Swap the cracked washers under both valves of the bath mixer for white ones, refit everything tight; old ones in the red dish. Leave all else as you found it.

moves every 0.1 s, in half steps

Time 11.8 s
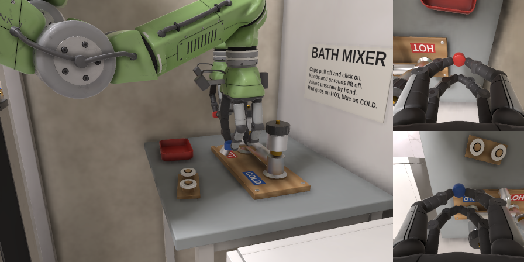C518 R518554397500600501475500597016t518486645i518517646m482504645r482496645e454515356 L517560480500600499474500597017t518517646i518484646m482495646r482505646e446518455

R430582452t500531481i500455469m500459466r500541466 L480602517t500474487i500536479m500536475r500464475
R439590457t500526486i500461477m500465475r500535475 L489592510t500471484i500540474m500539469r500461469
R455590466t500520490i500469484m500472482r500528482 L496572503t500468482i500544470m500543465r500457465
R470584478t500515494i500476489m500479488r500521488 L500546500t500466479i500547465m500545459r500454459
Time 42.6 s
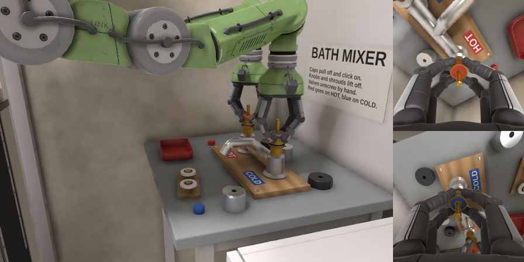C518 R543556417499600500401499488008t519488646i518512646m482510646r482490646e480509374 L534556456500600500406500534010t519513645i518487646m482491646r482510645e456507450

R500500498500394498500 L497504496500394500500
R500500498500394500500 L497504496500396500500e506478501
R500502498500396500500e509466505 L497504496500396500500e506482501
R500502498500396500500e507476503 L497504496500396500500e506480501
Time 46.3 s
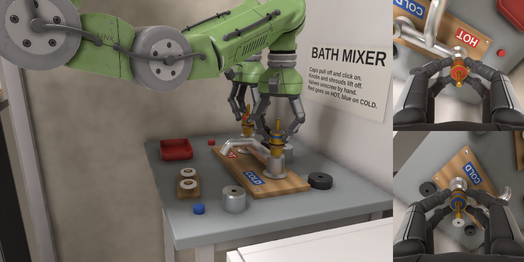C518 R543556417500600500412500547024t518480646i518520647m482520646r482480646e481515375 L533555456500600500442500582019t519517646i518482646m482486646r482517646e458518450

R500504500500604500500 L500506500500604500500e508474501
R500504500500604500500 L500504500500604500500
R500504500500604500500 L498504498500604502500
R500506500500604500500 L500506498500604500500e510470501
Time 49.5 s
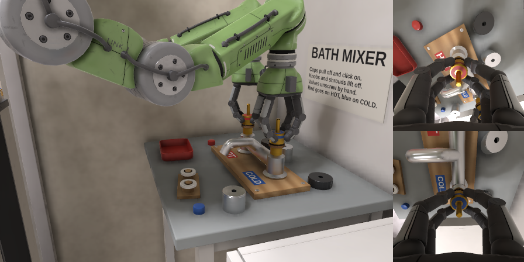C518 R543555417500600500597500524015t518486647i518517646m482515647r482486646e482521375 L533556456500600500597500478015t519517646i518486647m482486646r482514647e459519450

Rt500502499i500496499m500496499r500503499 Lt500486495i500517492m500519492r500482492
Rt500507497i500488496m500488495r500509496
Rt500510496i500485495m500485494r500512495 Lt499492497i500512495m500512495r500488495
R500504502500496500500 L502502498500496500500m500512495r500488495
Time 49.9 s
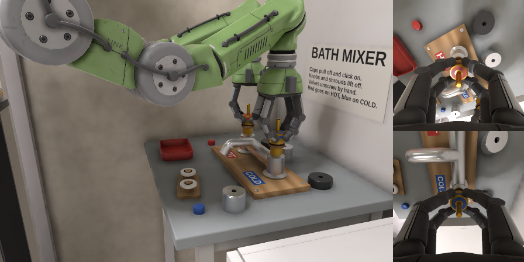C518 R543556417500600500597500524010t519488646i518514645m482513646r482488645e482521375 L533556456500600500597500478008t519512646i518488646m482489646r482511646e458519450

R500504500500474500500t500509497r500511496 L502502498500474500500t499492497i500512495m500513495
R500504500500448500500i500488496m500487495 L500502498500448500500m500513494r500487494
R500504500500422500500t499508497i500487495r500512495 L500502498500422498500t499490496i500515494m500516493r500485494
R500504502500406500500i500486495 L500502500500404500500i500515493m500516492r500484493
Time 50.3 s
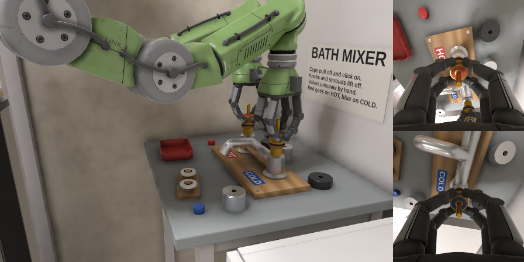C518 R543556417500600500583500556008t519490646i518513646m482512645r482489645e481520375 L533556456500600500599500512009t519512646i518488646m482489646r482511646e458517450

R500504502500398500500t499509496i500485494m500485494r500514494 L500502500500396500500t499488495i500517492m500518491r500483492
R498504500500396500500t499511495i500483493m500483493r500516493 L500502500500396500500
R498504500500394500500i500483492m500483492 L500502498500396500500
R498504500500394500500 L500502498500394500500
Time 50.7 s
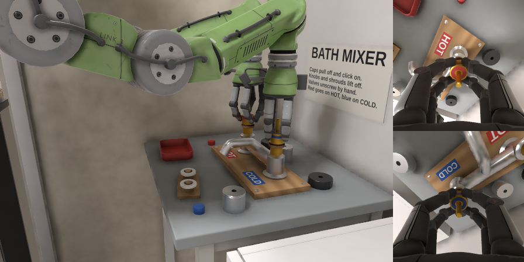C518 R543556417500600500522500597007t519490646i518513645m482511646r482490645e481516375 L533556456500600500564500577008t519512646i518488645m482490646r482510646e457513450

R498504500500394500500 L500502498500394500500
R498504500500394500500 L500502498500394500500
R498504500500396500500 L500502498500394500500
R498504500500396500500 L498502498500396500500
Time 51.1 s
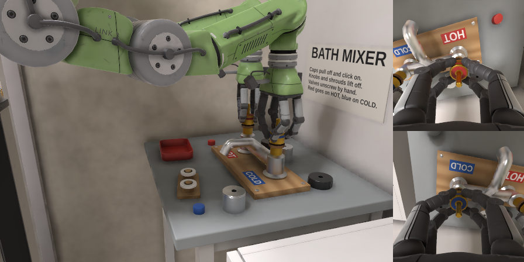C518 R544555417500600500448500586007t519490646i518512645m482511645r482490645e480513375 L533556456500600500492500600008t519512646i518488645m482490646r482511646e457508450

R498504500500394500500e507468503 L498502498500396500500e504466501
R498504500500394500500 L498502498500396500500e506476501
R498504500500394500500 L498502498500394500500
R498504500500396500500 L498502498500394500500e506478501
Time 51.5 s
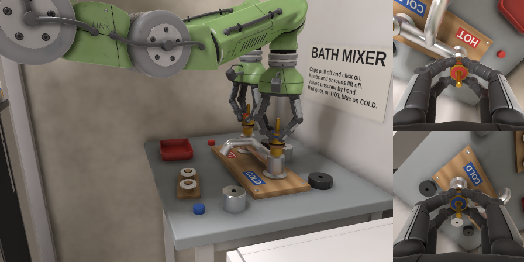C518 R544555417500600500403500525007t519490646i518512645m482511645r482490645e480510374 L533556456500600500425500567008t519512646i518488645m482490646r482510646e456506450

R498504498500396500500e507470505 L498502498500396498500e506484501
R498504498500396500500e507480505 L500502498500396500500e506482501
R498504498500394500500e507484505 L499502496500394500500e508478501
R498504498500394500500 L499502496500394500500
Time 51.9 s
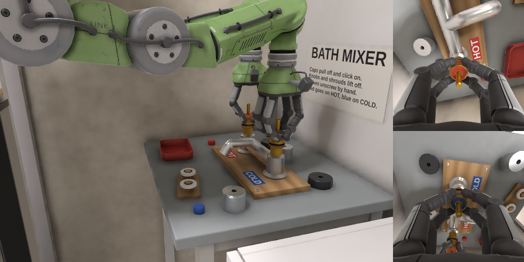C518 R543555417500600500413500451007t519490646i518512645m482511645r482489645e480509374 L533556456500600500400500496007t519512646i518489645m482490646r482510646e457507450

R498504498500396500500 L499502496500396500500e506480501
R498504498500394500500 L499502496500394500500
R498504498500394500500 L499502496500394500500e506480501
R500504498500394500500 L499502496500396500500
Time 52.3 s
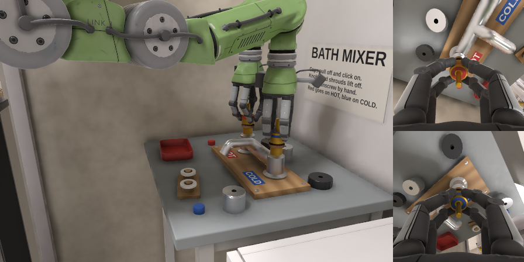C518 R543555417500600500471500404007t519490646i518512645m482511645r482490645e479506374 L533556456500600500431500428007t519512646i518488645m482490646r482510646e457506450

R500504498500396500500e504450501 L500502498500396500500e506482501
R500504498500398500500e505462503 L499502496500396500500
R500504500500412500500 L500502498500412500500e506482501
R500504500500432500500 L502502498502432500500
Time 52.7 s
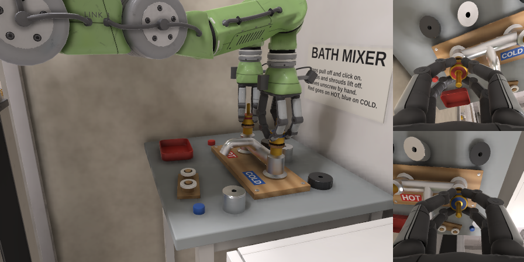C518 R543555417500600500541500409006t519490646i518512645m482511645r482490645e479503374 L533556456500600500495500400007t519512646i518488645m482490646r482510646e456506450

R500504498500460500500 L502502498502460500500
R500504500
hold
hold
Rt499509496i500486494m500486494r500513494 Lt500494498i500508497m500509497r500491497
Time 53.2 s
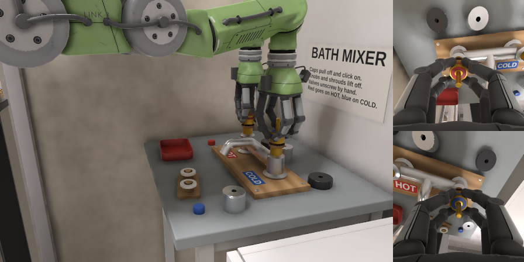C518 R543555417500600500556500417007t519490646i518512645m482511645r482490645e479502374 L533556456500600501513501401008t519512646i518488645m482489646r482510646e457506450

Rt499501498i500494497m500495497r500505497 Lt500501500i500501500m500501500r500499500
Rt499493501i500504501m500505501r500494501 Li500499500m500499500r500501500
R500504500500502500500t499491501i500507501m500509501r500491501 L500504498500502500500t500502500i500499500m500499500r500501500
R500504500500504500500t499491502i500508502m500509502r500490502 L500504498500504500500i500499499m500499499r500502499
R500502500500510500500i500507501m500508501r500492501 L500504498498510500500t500503500i500498500m500498500r500503500
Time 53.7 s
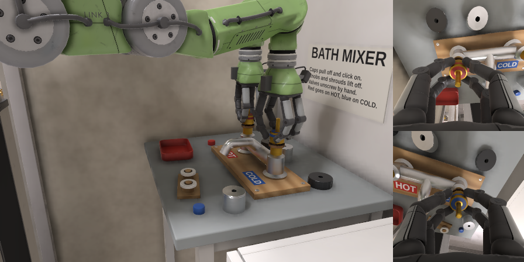C518 R543556417500600500555500416021t518481647i518518646m482518646r482482646e479503374 L533556456500600501511501401012t519514646i518486646m482487646r482512646e456506450

R500502500500530500500t500498500i500503500m500503500r500497500 L500504498498530500500t499506500i500494500m500493500r500508500
R500502500500552500500t500500499i500499500m500500499r500501500 L500502500500554500500t499506500i500493500m500492500r500508500
R500502498500576500500i500499500m500499500 L500502500500578500500i500493501m500492500r500505501
R500502498500594500500t500501500i500499500r500501500 L500502500500594500500t500501500i500498500m500497500
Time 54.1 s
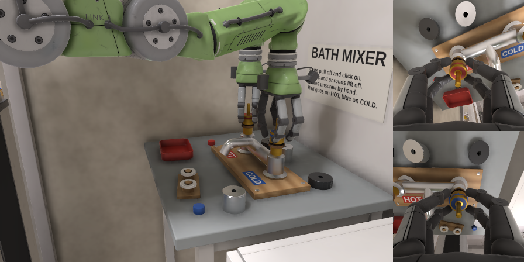C518 R543555417500600500522500402025t518479646i518520647m482521646r482480647e480504374 L533555456500600500475500403025t518520646i518479646m482480646r482520646e457508450

R500504500500602500500 L500504498500602500500i500501500m500500501
R500504500500604500500 L500504498500604500500i500502500m500502500
R500504500498604498500 L500504500500604500500
R498504500498604500500 L502504500498604500500m500501500
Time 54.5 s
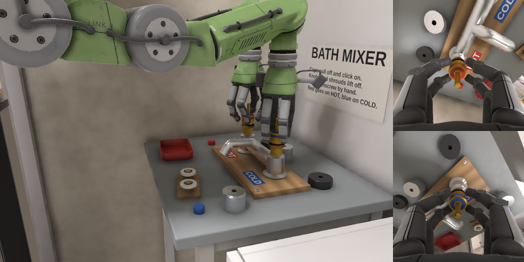C518 R543555417500600500449500414024t518480647i518520647m482520647r482480646e480509374 L533555456500600500416500446025t519520646i518480646m482480647r482520647e457511450

R498504500500604500500 L500504500500604500500
R500502500500604500500 L500504500500604500500
R500502500500604500500 L500504498500604500500
R500504500500604500500 L500504500500604500500
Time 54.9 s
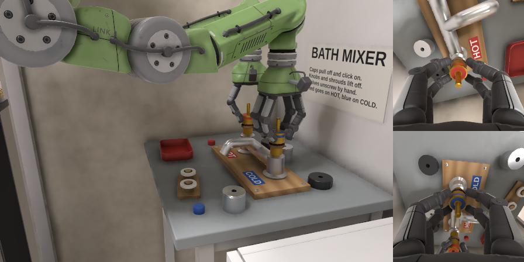C518 R543555417500600500404500473024t518480647i518520647m482520647r482480646e480513374 L533555456500600500402500519024t519520646i518480646m482480647r482520647e457514450

R500506500500604500500e511486506 L500504500500604500500
R500504502500604500500 L500504500500604500500
R500504500498604500500 L500504498500604502500
R502502502500604500500e511480508 L502504498500604500500e514478502
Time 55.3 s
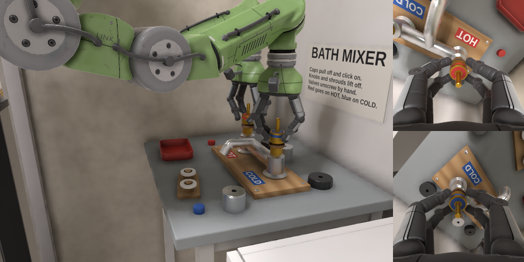C518 R543555417500600500412500547024t518480647i518520647m482520647r482480646e481516375 L533555456500600500442500582024t519520646i518480646m482480647r482520647e458518450

R500506500500604500500 L502506500500604500500
R500506500500604500500 L500506500500604500500e510474502
R500504500500604500500 L500504500500604500500
R500504500500604500500e511482508 L500506498500604502500e510470501
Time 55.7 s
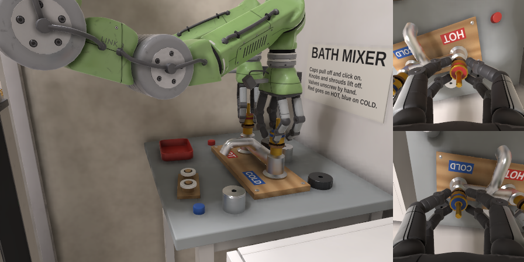C518 R543555417500600500469500595024t518480647i518520647m482520647r482480646e481519375 L533555456500600500515500599024t519520646i518480646m482480647r482520647e458519450

R500506502500604500500 L502504500500604500500
R500506502500604500500e511476506 L500506500500604500500e510472501
R500506500500604500500 L500506500500604500500e508470501
R502506500500604500500e509472505 L500504498500604500500
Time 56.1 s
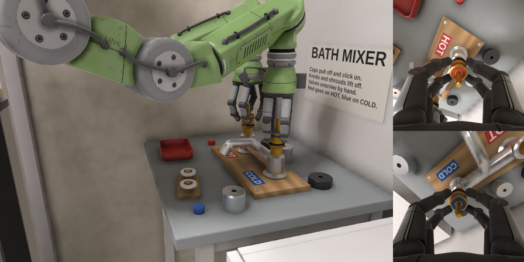C518 R543555417500600500543500590024t518480647i518520647m482520647r482480646e481520375 L533555456500600500579500561024t519520646i518480646m482480647r482520647e458518450

R502506500500604500500e509470505 L500504498500604500500e510476501
R500504500500600500500 L502504500500602500500e508468501
R500506500500586500500e511476506 L500506500500586500500
R500506502500568500500e509468505 L500506498500568500500
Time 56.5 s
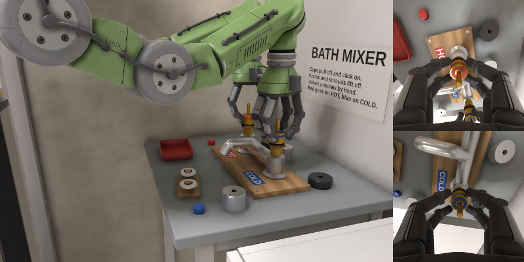C518 R543555417500600500591500541024t518480647i518520647m482520647r482480646e482520375 L533555456500600500600500495024t519520646i518480646m482480647r482520647e458518450

R500506502500538500500 L502504500500538500500
R500506500500514500500 L502504500500514500500
hold
hold
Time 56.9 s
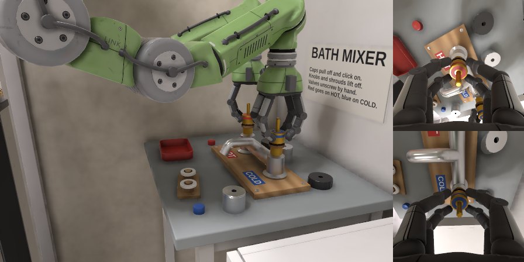C518 R543555417500600500597500524024t518480647i518520647m482520647r482480646e481520375 L533555456500600500597500478024t519520646i518480646m482480647r482520647e459519450

hold
hold
R502508502
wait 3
Rt500505500i500495500m500495500r500505500 Lt500496501i500504501m500505500r500494500
hold
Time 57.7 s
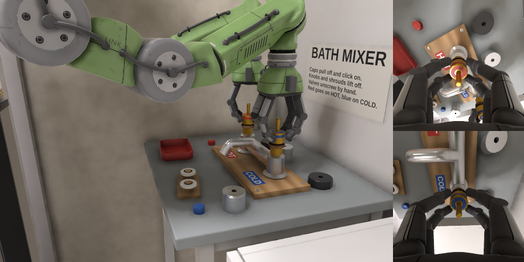C518 R543555417500600500597500524022t518481647i518519647m482520647r482481646e482520375 L533555456500600500597500478023t519519646i518481646m482481647r482519647e459519450

Rt500505500i500495500m500495500r500505500 Lt500496500i500505500m500505500r500494500
Rt500505500i500495500m500495500r500505500 Lt500494500i500506500m500505500r500494500
Rt500505500i500495500m500494500r500505500 Lt500494500i500506500m500505500r500494500
Rt500500499i500500499m500499500r500505500 Lt500500499i500501500m500506500r500499500
